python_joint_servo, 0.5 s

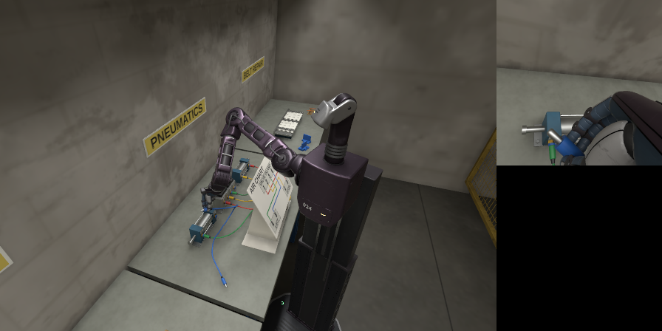R joints 45 111 -88 132 -138 63 -24, 229 -465 285, 28 14 -95, -26 -94 -22, 11, tips 13 27 104, 20 51 105, 5 50 105, -9 36 47, -18 35 43. Torso joints 937. Base. Camera 778 267 1132, -62 -54 -56, -66 75 0
arm.servo_j([0.783, 1.940, -1.543, 2.312, -2.405, 1.098, -0.421])
arm.gripper.move(0.011)
arm.move_thumb(0.013, 0.027, 0.104)
arm.move_index(0.020, 0.051, 0.105)
arm.move_middle(0.005, 0.050, 0.105)
arm.move_ring(-0.009, 0.036, 0.047)
arm.move_little(-0.018, 0.035, 0.043)
torso.move(0.937)
base.move(0.000, 0.000, 0.000)

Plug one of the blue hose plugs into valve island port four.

arm.servo_j([0.781, 1.947, -1.549, 2.306, -2.406, 1.082, -0.425])
arm.gripper.move(0.000)
arm.move_thumb(0.015, 0.042, 0.099)
arm.move_index(0.019, 0.044, 0.102)
arm.move_middle(0.004, 0.043, 0.102)
arm.move_ring(-0.009, 0.035, 0.047)
base.move(-0.007, -0.009, -0.052)
